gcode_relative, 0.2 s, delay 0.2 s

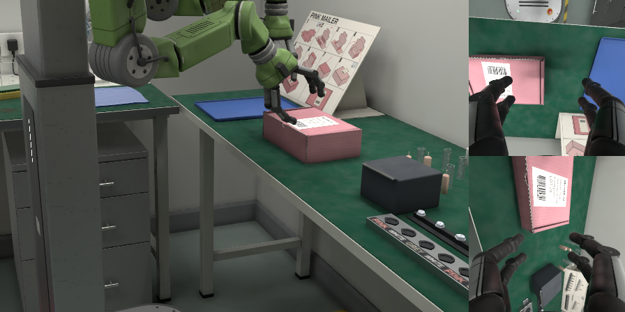R 408 -130 904, 64 0 -77, 77 -1 64, 72, tips 18 -44 147, 18 44 147, -18 44 147, -18 -44 147. L 468 114 925, 3 -1 -100, 1 100 -1, 112, tips 18 64 147, 18 -64 147, -18 -64 147, -18 64 147. Base. Camera -348 -1409 1281, 40 86 -32, 91 -41 2

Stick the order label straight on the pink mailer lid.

T1 G91 G1 X3.5 Y-2.0 Z3.1 A0.1 B0.8 C0.0 S120.6
T1 M100 (thumb) 0.0 -11.2 -0.3
T1 M100 (index) 0.0 11.1 -0.3
T1 M100 (middle) 0.0 11.1 -0.3
T1 M100 (ring) 0.0 -11.1 -0.3
T2 G91 G1 X0.6 Y6.2 Z1.9 A0.0 B0.0 C0.0 S126.1
T2 M100 (thumb) 0.0 1.9 -0.3
T2 M100 (index) 0.0 -1.0 0.9
T2 M100 (middle) 0.0 -0.9 0.3
